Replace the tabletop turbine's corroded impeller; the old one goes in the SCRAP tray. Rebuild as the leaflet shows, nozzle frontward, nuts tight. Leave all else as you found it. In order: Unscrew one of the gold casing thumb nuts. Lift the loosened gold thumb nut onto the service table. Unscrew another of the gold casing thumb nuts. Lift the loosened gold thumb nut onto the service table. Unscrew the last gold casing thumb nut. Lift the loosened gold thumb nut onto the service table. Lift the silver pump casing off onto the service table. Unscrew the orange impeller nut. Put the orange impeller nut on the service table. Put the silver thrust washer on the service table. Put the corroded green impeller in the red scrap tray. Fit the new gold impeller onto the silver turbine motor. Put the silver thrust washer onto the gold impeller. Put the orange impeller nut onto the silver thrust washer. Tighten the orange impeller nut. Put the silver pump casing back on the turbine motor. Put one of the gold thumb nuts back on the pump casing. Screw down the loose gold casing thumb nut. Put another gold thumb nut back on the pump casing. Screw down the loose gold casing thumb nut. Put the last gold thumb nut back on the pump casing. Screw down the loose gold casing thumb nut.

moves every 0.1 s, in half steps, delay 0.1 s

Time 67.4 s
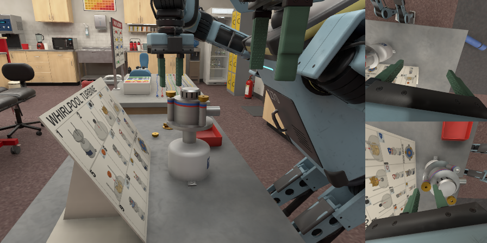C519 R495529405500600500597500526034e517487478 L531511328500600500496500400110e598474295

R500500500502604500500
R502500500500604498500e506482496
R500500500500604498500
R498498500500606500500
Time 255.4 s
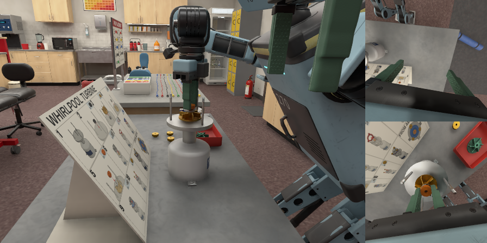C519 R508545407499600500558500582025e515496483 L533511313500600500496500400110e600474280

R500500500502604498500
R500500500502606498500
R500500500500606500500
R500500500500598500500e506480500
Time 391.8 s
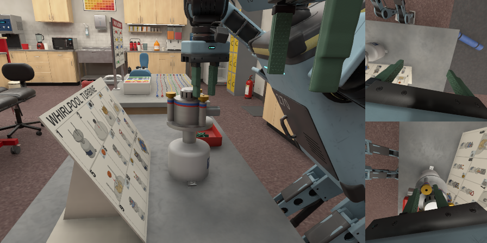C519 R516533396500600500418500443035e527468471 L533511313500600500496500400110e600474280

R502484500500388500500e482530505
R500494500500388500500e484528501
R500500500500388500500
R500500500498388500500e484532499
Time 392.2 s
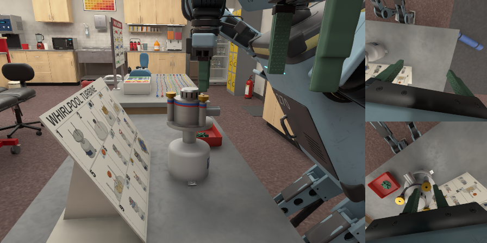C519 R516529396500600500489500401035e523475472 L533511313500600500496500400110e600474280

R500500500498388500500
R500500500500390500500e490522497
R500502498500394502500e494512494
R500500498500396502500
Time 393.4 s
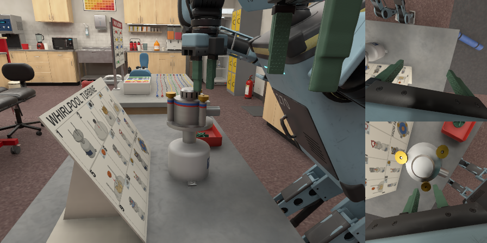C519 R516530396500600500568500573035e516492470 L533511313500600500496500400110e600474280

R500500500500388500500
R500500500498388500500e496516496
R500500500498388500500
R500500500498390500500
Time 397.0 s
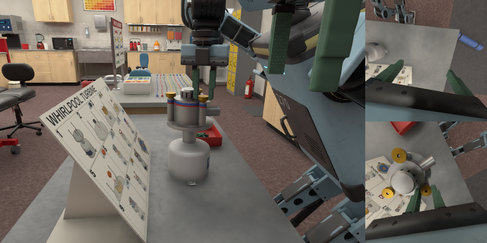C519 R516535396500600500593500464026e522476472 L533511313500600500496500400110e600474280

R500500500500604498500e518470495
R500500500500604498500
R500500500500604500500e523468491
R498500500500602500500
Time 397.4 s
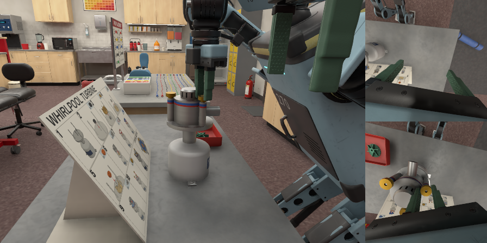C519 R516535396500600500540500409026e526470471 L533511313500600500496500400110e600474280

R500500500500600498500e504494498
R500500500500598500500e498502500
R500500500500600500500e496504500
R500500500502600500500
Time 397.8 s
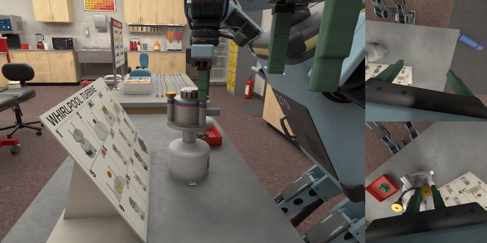C519 R516535396500600500466500406026e528467470 L533511313500600500496500400110e600474280

R500500500502600498500e500500498
R500500500500600498500
R500500500500600498500
R500500500502586500500
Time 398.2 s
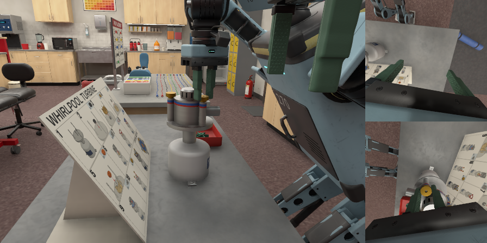C519 R516535396500600499411500455026e529466470 L533511313500600500496500400110e600474280

R500500500502548500500e515482491
hold
hold
hold
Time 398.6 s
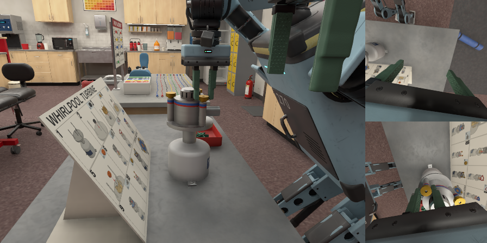C519 R516535396500600500401500484026e532462469 L533511313500600500496500400110e600474280

R500490500500452500510e475532512
R500480500500406500508e457558521
R500474502500390500500e459558515
R500476502500388500500e473540508
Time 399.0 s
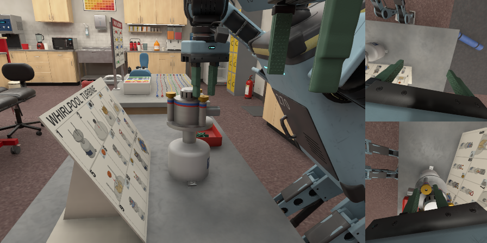C519 R516533396500600500418500443034e527469471 L533511313500600500496500400110e600474280

R500484500500388500500e482530503
R500494500500390500500e484530501
R500500500500388500500
R498502500500390500500e484532497
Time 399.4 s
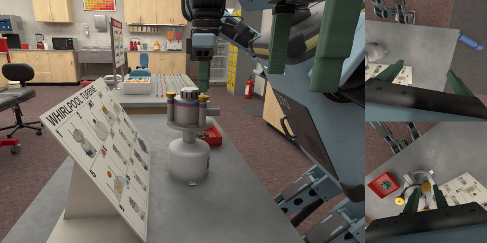C519 R516530396500600500489500401034e522477472 L533511313500600500496500400110e600474280

R500502500500394500500
R500500500500398500500e494514502
R500500498500394500500
R500500500500392500500e492520497
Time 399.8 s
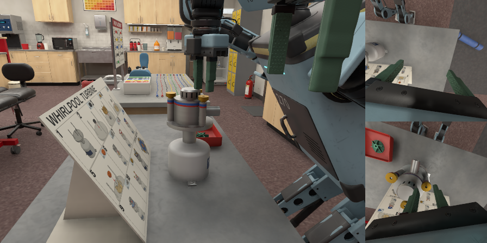C519 R516530396500600500564500423034e519482472 L533511313500600500496500400110e600474280

R500502500498388500500
R500500500498388500500e492522497
R500500500500390502500
R500500500500388502500
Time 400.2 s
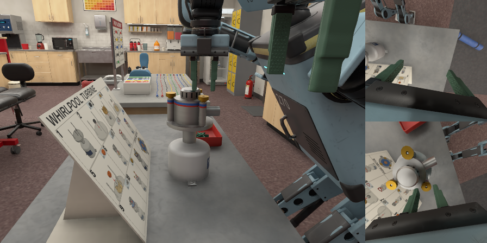C519 R516530396500600500600500496034e517487471 L533511313500600500496500400110e600474280

R500500500500388500500e494520498
R500500500498390500500
R500500500498390500500
R500500500500388500500e496516496
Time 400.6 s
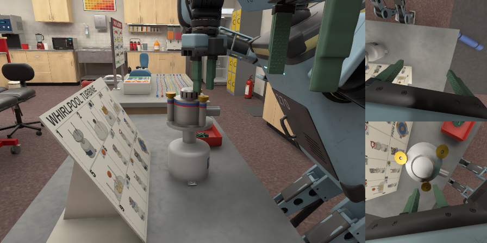C519 R516530396500600500569500572034e516492470 L533511313500600500496500400110e600474280

R500500500500388502500
R500500498498390502500
R500502500498390500500
R500500500500388500500e498512498
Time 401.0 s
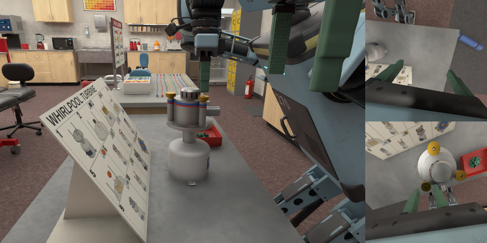C519 R516530396500600500492500600034e515497469 L533511313500600500496500400110e600474280

R500500500500390502500
R500500498498392502500e502490506
R500500500498394500500
R498500502500392500500e500500500
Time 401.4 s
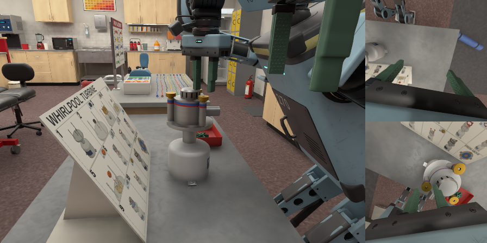C519 R516530395500600500421500561034e515498469 L533511313500600500496500400110e600474280

R500516500500424500500e500502502
R500534498500468500500e499500512
R500532500e499498512
Re500498506
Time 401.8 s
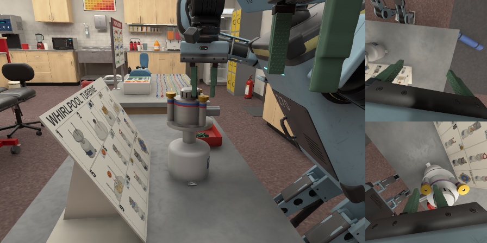C519 R516534395500600500402500521034e515498469 L533510313500600500496500400110e600475280

R500504500500500500500
hold
R500500500500500500482
R500500500500502500500
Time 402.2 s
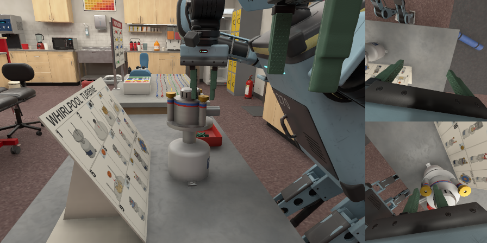C519 R516535395500600500402500521033e515498470 L533511313500600500496500400110e600474280

R500500500500508500500
R498500502500538500500
R498500502500578500500
R500500502500602500500e504480502
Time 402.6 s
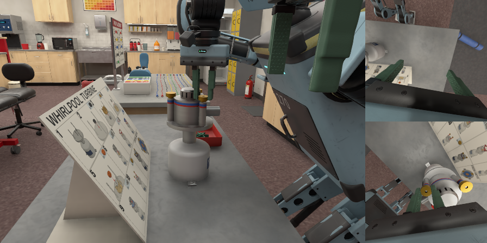C519 R516535395500600500408500540025e515498470 L533511313500600500496500400110e600474280

R500500502502606500500
R500500500502606500500
R500500500502608500500e506478502
R500500500502608500500
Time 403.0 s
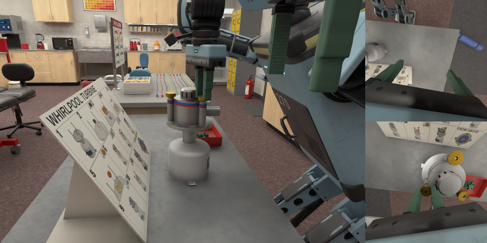C519 R516535396500600500465500594025e515495471 L533511313500600500496500400110e600474280

R500500500502608498500e508474505
R500500500502606498500
R500500500502606500500
R500500500502608500500e508478503
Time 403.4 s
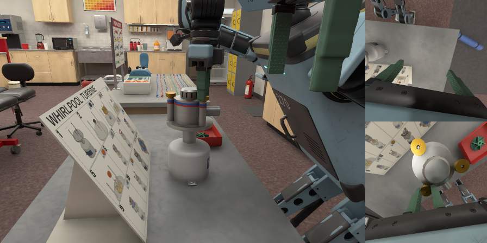C519 R516535396500600500544500590025e517489472 L533511313500600500496500400110e600474280

R500500498502606498500
R500500498502576498500e508480501
R500500498500532500500
R500500498500508500500
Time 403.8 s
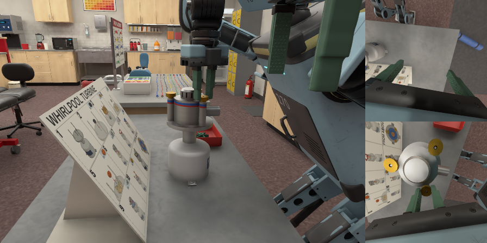C519 R516535396500600500589500546025e518485472 L533511313500600500496500400110e600474280

hold
hold
R500500498500518500500
R500500498500542500500
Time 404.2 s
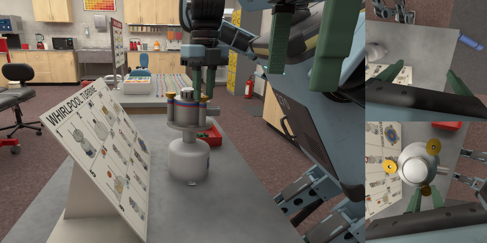C519 R516535396500600500590500543025e519484472 L533511313500600500496500400110e600474280

R500500498500556500500
R500500498500560500500e508482499
R500500498500544500500
R500500498500520500500
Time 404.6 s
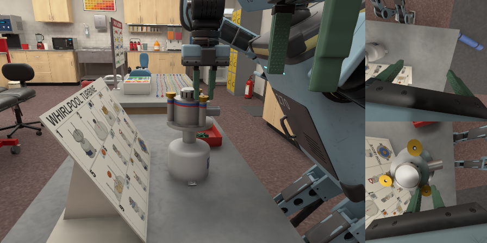C519 R516535396500600500600500506025e520482472 L533511313500600500496500400110e600474280

hold
hold
R500500498500502500511
hold
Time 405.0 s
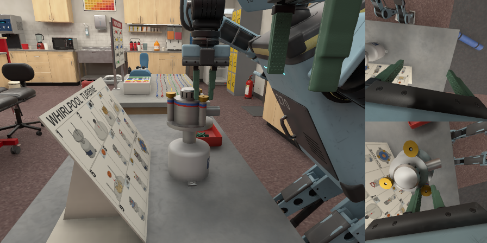C519 R516535396500600500600500502025e520481472 L533511313500600500496500400110e600474280

hold
hold
R500492502
R500468500
R500450500
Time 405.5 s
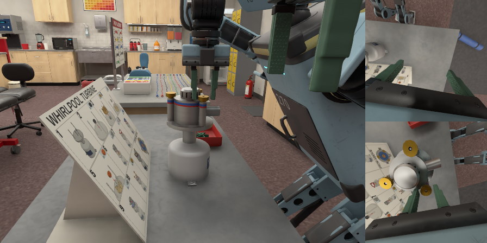C519 R516535396500600500600500501036e520481472 L533511313500600500496500400110e600474280

R500450500
R500460500e510480499
R500480500e506488498
Re502496500
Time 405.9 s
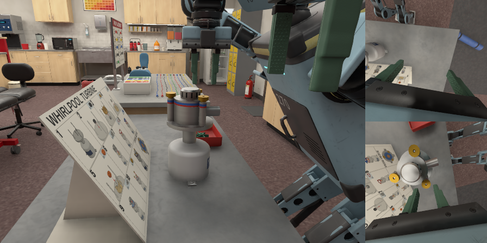C519 R516525396500600500600500501036e522477472 L533511313500600500496500400110e600474280

hold
hold
R497498522500514500540
R493494548500530498540
R489486577500550498540e509482575
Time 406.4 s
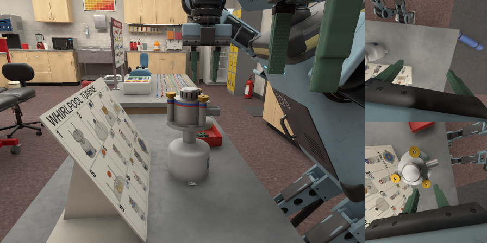C519 R516524397500600500600500497044e522476473 L533511313500600500496500400110e600474280

R485484601500564500540e520476596
R485482613500572500537e527478606
R484482615502574498500e529490604
R485480613502574500500e526508600
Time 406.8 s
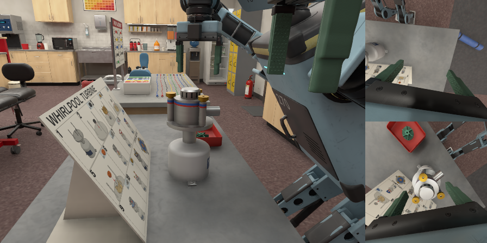C519 R513521418500600499588500453102e526472493 L533511313500600500496500400110e600474280

R485482613502572500500
R485484601500564498500
R489488581500552498500
R494492554502534500500
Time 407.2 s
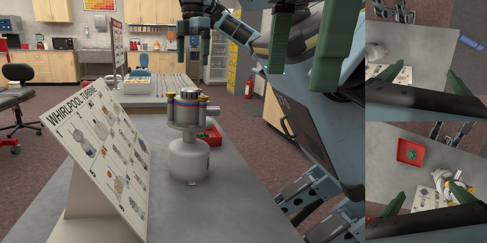C519 R510517442500600499552499415110e533473514 L533511313500600500496500400110e600474280

R496494526502518500500
R497498510
hold
R500500500
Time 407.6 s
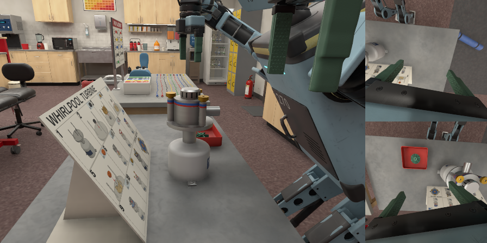C519 R509516449500600500537500407110e537474520 L533511313500600500496500400110e600474280

hold
hold
hold
hold
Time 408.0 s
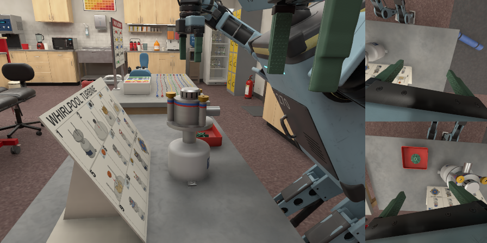C519 R509516449500600500537500407110e537474520 L533511313500600500496500400110e600474280

hold
hold
hold
hold
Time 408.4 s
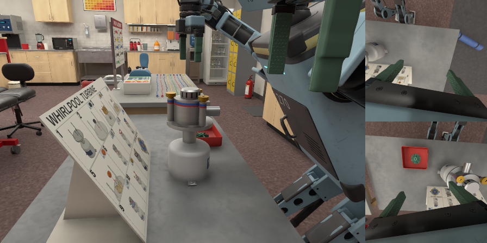C519 R509516449500600500537500407110e537474520 L533511313500600500496500400110e600474280

done
